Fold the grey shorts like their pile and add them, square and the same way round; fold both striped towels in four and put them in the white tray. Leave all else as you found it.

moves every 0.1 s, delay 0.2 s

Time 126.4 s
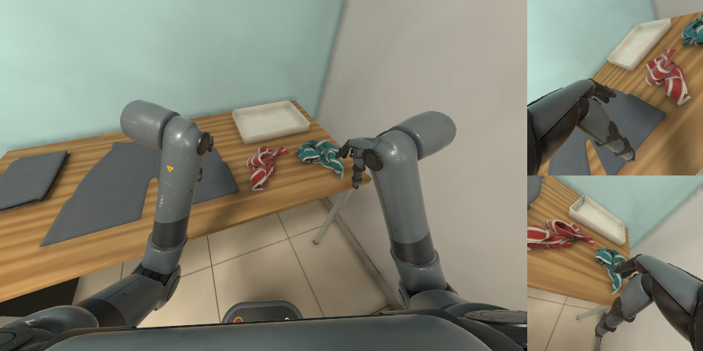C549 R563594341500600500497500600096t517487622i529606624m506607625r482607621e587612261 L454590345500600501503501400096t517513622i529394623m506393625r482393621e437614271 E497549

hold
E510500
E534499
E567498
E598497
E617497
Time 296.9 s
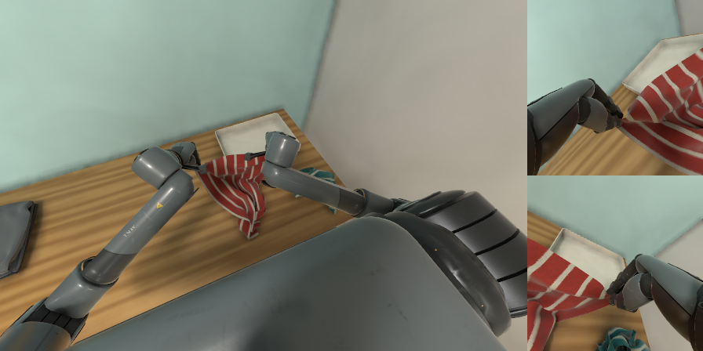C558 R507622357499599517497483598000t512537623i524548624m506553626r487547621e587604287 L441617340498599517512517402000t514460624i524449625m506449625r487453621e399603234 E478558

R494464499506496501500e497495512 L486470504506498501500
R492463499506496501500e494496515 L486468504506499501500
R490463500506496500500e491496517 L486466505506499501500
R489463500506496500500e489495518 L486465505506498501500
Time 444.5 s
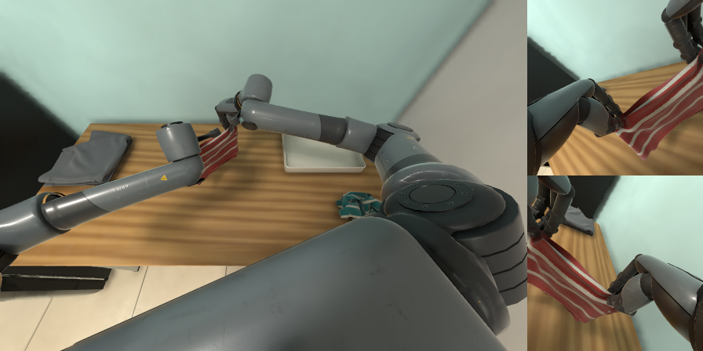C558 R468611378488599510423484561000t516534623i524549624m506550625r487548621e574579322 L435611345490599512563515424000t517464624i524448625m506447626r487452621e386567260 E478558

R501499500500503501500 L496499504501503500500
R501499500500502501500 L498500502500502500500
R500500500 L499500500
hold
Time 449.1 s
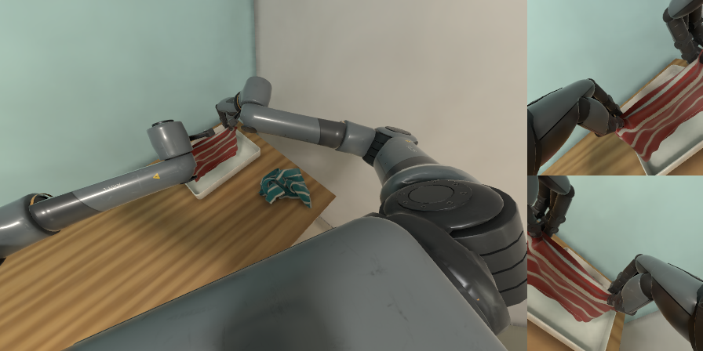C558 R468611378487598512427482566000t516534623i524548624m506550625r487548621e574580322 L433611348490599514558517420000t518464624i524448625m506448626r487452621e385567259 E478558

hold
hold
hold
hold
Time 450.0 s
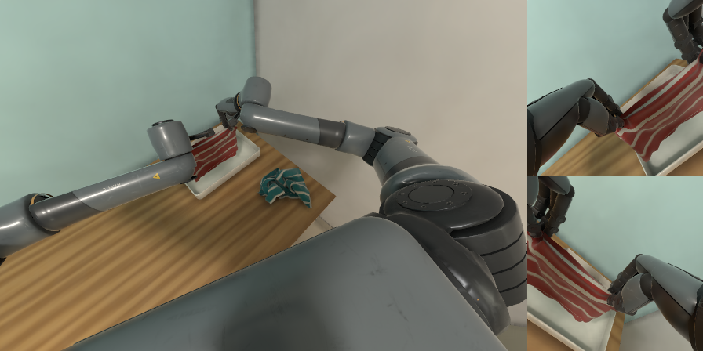C558 R467611379487598512427482566000t516534623i524548624m506550625r487548621e573580322 L433611349490599514558517420000t518464624i524448625m506448626r487452621e385567260 E478558

R489501517503500504500 L489502516504500503500t505459477
R488502519503500504500 L487502518505500503500
R488503520504500504500 L487503519505500503500
R487505520504500504500 L487504519505500504500e503499505
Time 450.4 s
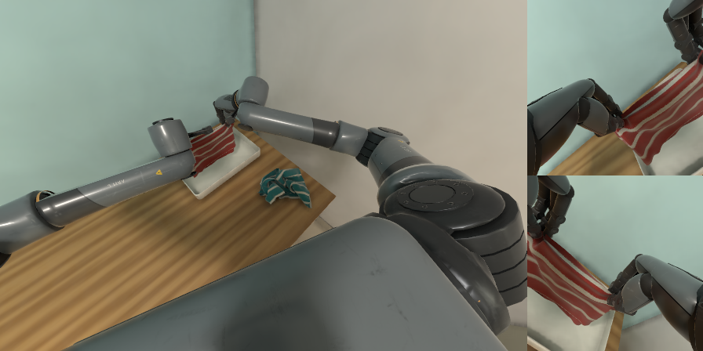C558 R463611385483597515427477565000t516534623i524548624m506550625r487548621e570582323 L429611354487597518557523421000t518464624i524448625m506448626r487452621e386567260 E478558

R487505520504500505500 L487504519505500504500
R488505519504500505500 L487504518505500504500
R488505519505500505500 L487506518505500504500
R487505519505500505500 L487506518505500504500
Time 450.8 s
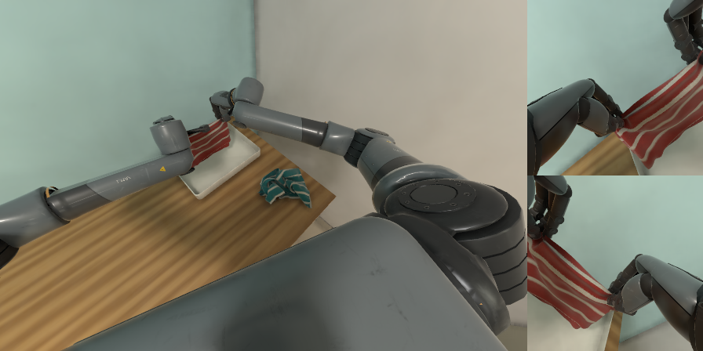C558 R458613394477595520429469563000t516534623i524548624m506551625r487548621e564583324 L424613363482595525556531423000t518464624i524448625m506448626r487452621e388567262 E478558

R487506519505500505500 L487507517506500504500
R488507518505500506500 L487508517506500504500
R488509518505500506500 L488509516506500504500e506503506
R489509517505500505500 L489509516506500504500
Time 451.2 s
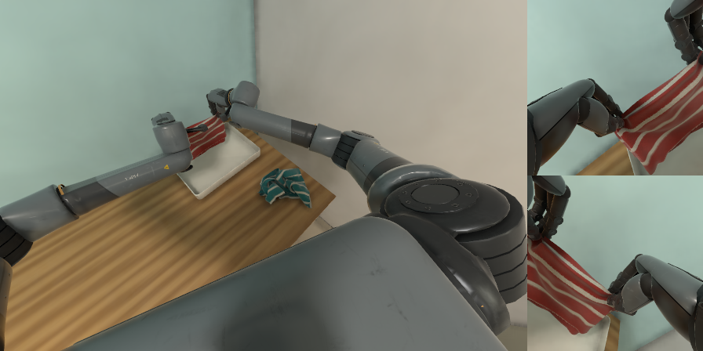C558 R452615403470592526431460561000t516535623i524548624m506551625r487548621e556586324 L418615372476592532554540426000t518463624i524447625m506448626r487452621e390569264 E478558

R490509516505500505500 L489509515506500504500
R491509514504500505500 L490509512505500504500
R492507512504500504500 L492508510504500503500
R494505509503500504500 L493506508504500503500
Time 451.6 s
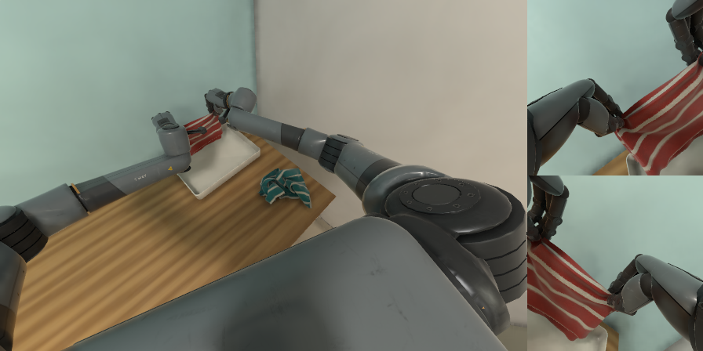C558 R446620411462586533435450557000t516535623i524548624m506551625r487548621e546588323 L412620380470586540552550431000t518463624i524447625m506448626r487452621e394572267 E478558

R496504506502500503500 L495505505503500502500
R498503503 L497503503
R499501501
L500500500
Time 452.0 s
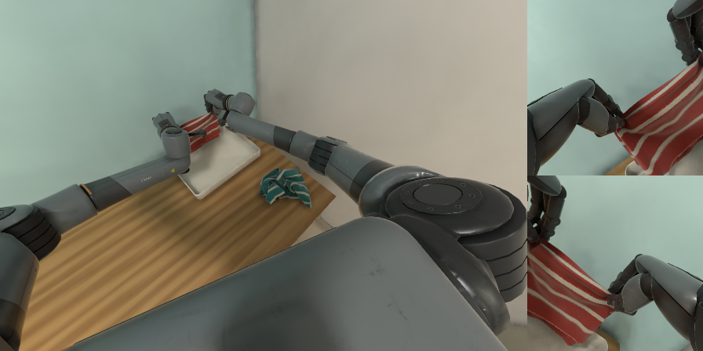C558 R443622415458583536437445555000t516535623i524548624m506551625r487548621e542589322 L410622383467583544550555433000t518463624i524447625m506448626r487452621e395574268 E478558

hold
hold
hold
hold
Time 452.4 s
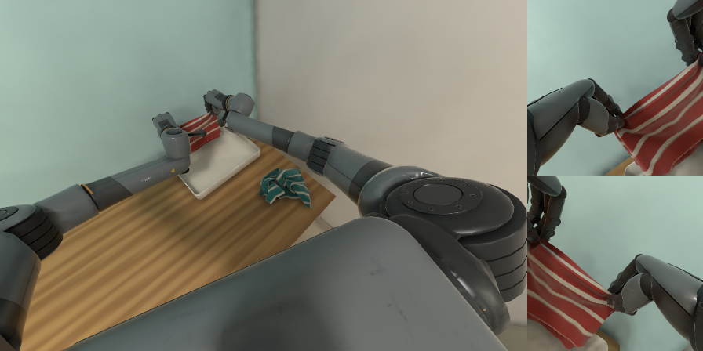C558 R443622415458583536437444555000t516535623i524548624m506551625r487548621e541589322 L409622384467583544550555433000t518463624i524447625m506448626r487452621e396574269 E478558

L499499499
hold
hold
hold
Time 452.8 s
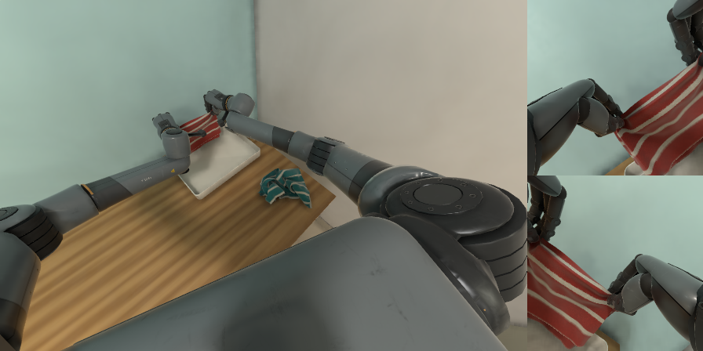C558 R443622415458583536437444555000t516535623i524548624m506551625r487548621e541589322 L409622384467583544550555433000t518463624i524447625m506448626r487452621e396574268 E478558

hold
hold
R499501502501500501500 L498501501501500501500
R498502504502500502500 L497502503502500502500
R497504505503500503500 L496505504503500503500
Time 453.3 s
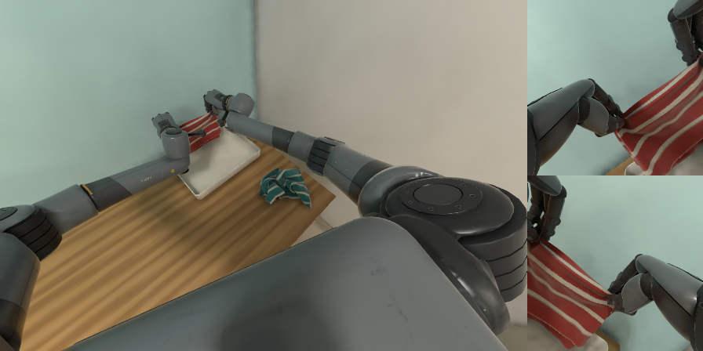C558 R443622415458583536437444555000t516535623i524548624m506551625r487548621e541589322 L409622384467583544550555433000t518463624i524447625m506448626r487452621e395574268 E478558

R497506505503500504500 L496508504504500503500
R498509504504500504500 L497510502505500503500
R500510501504500504500 L499511500505500503500
R504512497503500504500 L502512496504500503500e504506501
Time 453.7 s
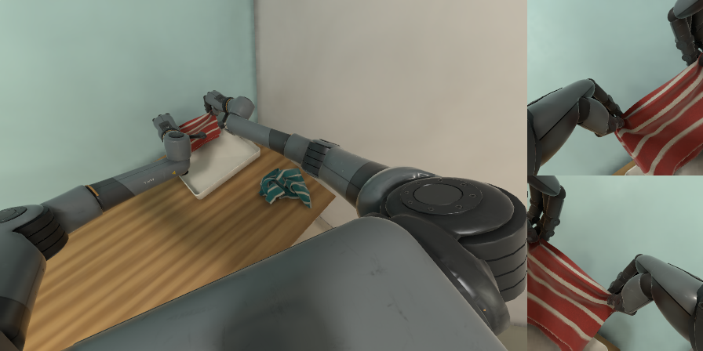C558 R441624417454580539440440552000t516535623i524548624m506551625r487548621e537590321 L408624386464580548548560436000t518463624i524447625m506448626r487452621e397576269 E478558

R507513494502500503500 L506513493503500503500e503505500
R509512492 L508512491
R510511490501501501500m500485492 L509511490
R511510489500501500500 L510510489
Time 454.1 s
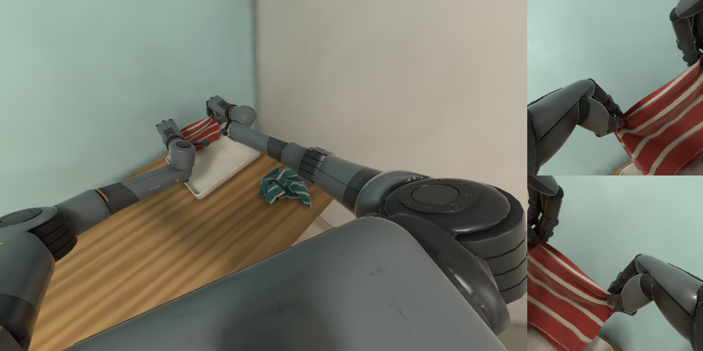C558 R443630416450575543443434549000t516535623i524548624m506551625r487548621e536595316 L409630384460575553545566440000t518463624i524447625m506448626r487452621e399579269 E478558

R511508489499500499500 L510509488499500499500
R511507489 L510508488498500499500
R511508488499500499500 L510508488498500499500
R511509489498500498500 L510509489498500499500
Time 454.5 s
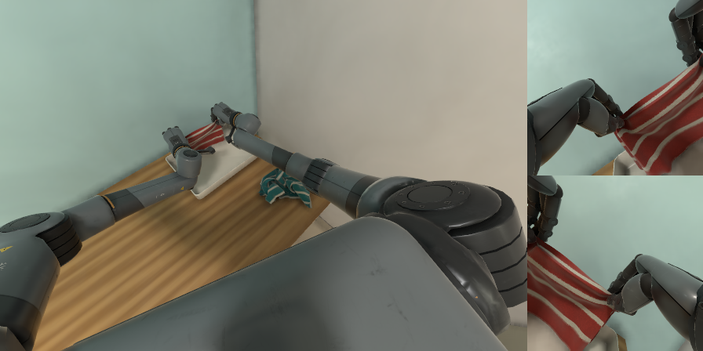C558 R447633412451576543443434550000t516535623i524548624m506551626r487548621e540600312 L413633380461576553546565440000t518463624i524447625m506448626r487452621e400581268 E478558

R510509490498500498500 L509510490498500498500
R510510490498500498500 L509510490498500498500
R509510491498500498500 L508510490498500499500e501502499
R507507493 L507508492498500499500
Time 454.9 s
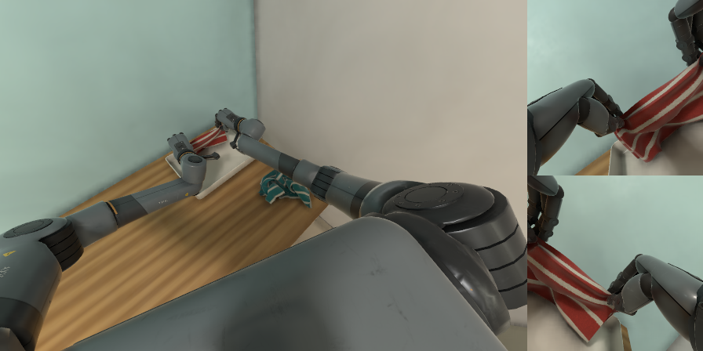C558 R452638406453578541441437551000t516535623i524548624m506551626r487548621e547604308 L418638375463578550547562438000t518463624i524447625m506448626r487452621e400584265 E478558

R506505495499499499500 L504505495
R503503497 L502503497
hold
hold
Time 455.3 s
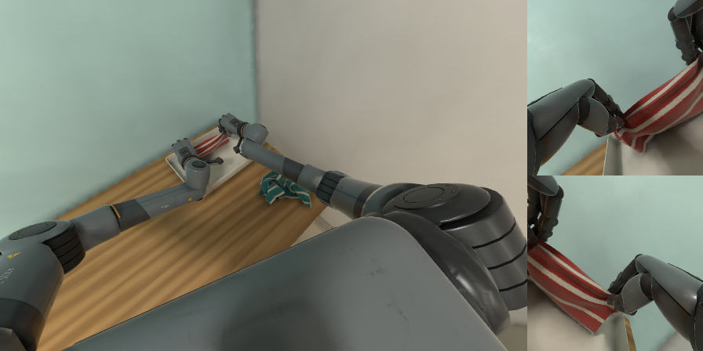C558 R454642403454579540440439552000t516535623i524548624m506551626r487548621e549605307 L421642372464580548548560436000t518463624i524447625m506448626r487452621e400585265 E478558

hold
hold
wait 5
R503502498 L501502498499500500500
R505504496499500499500 L504504495
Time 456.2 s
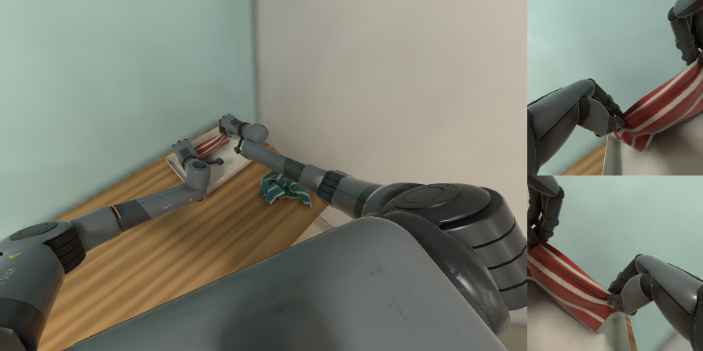C558 R454642403454580540440439552000t516535623i524548624m506551626r487548621e549605307 L421642371464580548548560436000t518463624i524447625m506448626r487452621e400585265 E478558

R507507494 L507507493499500499500
R509510492499500499500 L508510491
R509511491499500499500 L508511490499500499500
R509511491499500499500 L509511490
